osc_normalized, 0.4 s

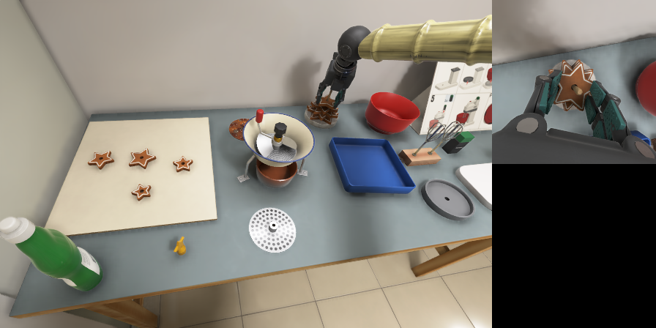R 806 -598 101, 24 -24 -94, -70 -71 0, 53. Base. Camera 314 38 555, 55 -35 -76, -45 -89 8

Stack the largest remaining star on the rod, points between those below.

[0.001, 0.002, -0.041, 0.000, 0.000, 0.000, -0.14, 0.000, 0.000, 0.000]
